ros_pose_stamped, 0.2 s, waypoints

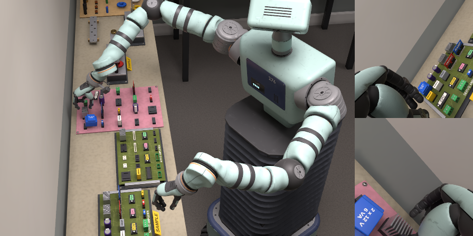R 579 -495 855, 0 0 -100, 87 -50 0, 19, tips 13 17 104, 13 62 105, 6 36 62. L 680 200 1025, 0 0 -100, -71 70 0, 10, tips 13 -28 105, 18 -51 105, 4 -51 106. Base. Camera 1195 930 2160, -45 -59 -67, -80 60 0
right_pose: {position: {x: 0.5793, y: -0.4953, z: 0.8550}, orientation: {x: -0.865, y: -0.502, z: 0.002, w: 0.001}}
right_gripper: {position: 0.0193}
right_thumb: {thumb_x: 0.0130, thumb_y: 0.0171, thumb_z: 0.1044}
right_index: {index_x: 0.0126, index_y: 0.0618, index_z: 0.1051}
right_middle: {middle_x: 0.0056, middle_y: 0.0363, middle_z: 0.0618}
left_pose: {position: {x: 0.6804, y: 0.1996, z: 1.0248}, orientation: {x: -0.385, y: 0.923, z: 0.001, w: 0.001}}
left_gripper: {position: 0.0102}
left_thumb: {thumb_x: 0.0128, thumb_y: -0.0280, thumb_z: 0.1047}
left_index: {index_x: 0.0178, index_y: -0.0506, index_z: 0.1052}
left_middle: {middle_x: 0.0036, middle_y: -0.0510, middle_z: 0.1055}
base: {forward: 0.0000, left: 0.0000, turn_left: 0.000}

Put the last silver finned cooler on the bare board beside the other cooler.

right_pose: {position: {x: 0.5796, y: -0.4958, z: 0.8426}, orientation: {x: -0.865, y: -0.502, z: 0.002, w: 0.000}}
right_gripper: {position: 0.0184}
right_thumb: {thumb_x: 0.0131, thumb_y: 0.0186, thumb_z: 0.1045}
right_index: {index_x: 0.0126, index_y: 0.0615, index_z: 0.1051}
right_middle: {middle_x: 0.0056, middle_y: 0.0362, middle_z: 0.0619}
left_pose: {position: {x: 0.6805, y: 0.1994, z: 1.0246}, orientation: {x: -0.385, y: 0.923, z: 0.001, w: 0.001}}
left_gripper: {position: 0.0101}
left_index: {index_x: 0.0177, index_y: -0.0509, index_z: 0.1058}
left_middle: {middle_x: 0.0036, middle_y: -0.0511, middle_z: 0.1056}
